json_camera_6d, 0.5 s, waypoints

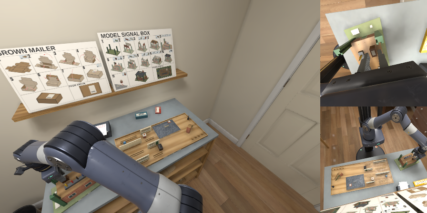R -484 345 588, 1 79 62, -65 -46 60, 26. Base. Camera 755, 0 -79 -62
{"arm": {"position": [-0.484, 0.345, 0.588], "rotation": [-0.761, 0.408, -0.505, -0.649, -0.464, 0.603], "gripper": 0.026}, "base": [0.000, 0.000, 0.000]}

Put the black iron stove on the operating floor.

{"arm": {"position": [-0.456, 0.301, 0.578], "rotation": [-0.785, 0.390, -0.481, -0.619, -0.479, 0.622], "gripper": 0.022}, "base": [0.000, 0.000, 0.000]}
